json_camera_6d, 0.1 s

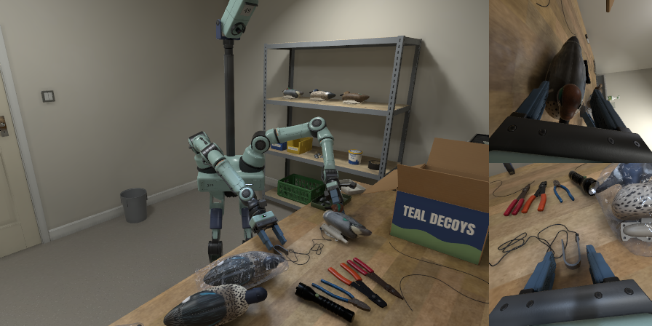R 118 299 1142, 47 72 -51, -83 17 -52, 54. L 403 191 1311, -7 57 -82, -44 -76 -49, 72. Camera 1430, -1 -95 -31
{"right": {"position": [0.118, 0.299, 1.142], "rotation": [0.292, -0.670, -0.682, -0.834, 0.171, -0.525], "gripper": 0.054}, "left": {"position": [0.403, 0.191, 1.311], "rotation": [0.897, -0.321, -0.305, -0.436, -0.757, -0.486], "gripper": 0.072}}

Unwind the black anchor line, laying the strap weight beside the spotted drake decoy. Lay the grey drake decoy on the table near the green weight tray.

{"right": {"position": [0.107, 0.280, 1.152], "rotation": [0.294, -0.664, -0.687, -0.834, 0.172, -0.523], "gripper": 0.054}, "left": {"position": [0.405, 0.176, 1.327], "rotation": [0.897, -0.321, -0.305, -0.436, -0.757, -0.486], "gripper": 0.072}}
